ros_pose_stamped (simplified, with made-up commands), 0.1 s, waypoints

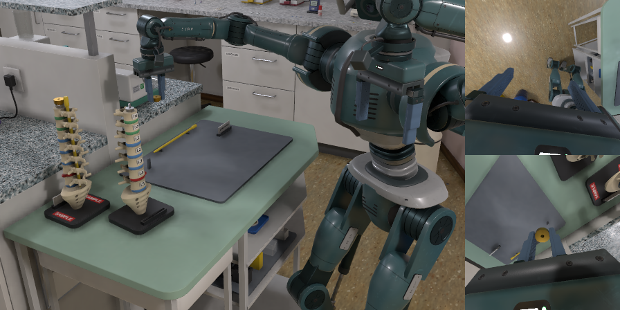R 459 -487 1081, 0 0 -100, 99 11 0, 26. L 323 334 1262, 0 0 -100, 0 -100 0, 110. Base. Camera 954 999 1639, -40 -80 -44, -89 46 -2
right_pose: {position: {x: 0.4591, y: -0.4872, z: 1.0813}, orientation: {x: 0.667, y: 0.745, z: 0.002, w: 0.001}}
right_gripper: {position: 0.0264}
left_pose: {position: {x: 0.3225, y: 0.3342, z: 1.2616}, orientation: {x: -1.000, y: 0.000, z: 0.000, w: 0.000}}
left_gripper: {position: 0.1100}
base: {forward: 0.0000, left: 0.0000, turn_left: 0.000}

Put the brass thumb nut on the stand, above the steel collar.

right_pose: {position: {x: 0.4975, y: -0.4540, z: 1.1147}, orientation: {x: 0.555, y: 0.832, z: 0.003, w: 0.002}}
right_gripper: {position: 0.0231}
left_pose: {position: {x: 0.3227, y: 0.3344, z: 1.2617}, orientation: {x: -1.000, y: 0.000, z: 0.000, w: 0.000}}
base: {forward: 0.0000, left: -0.0001, turn_left: 0.000}
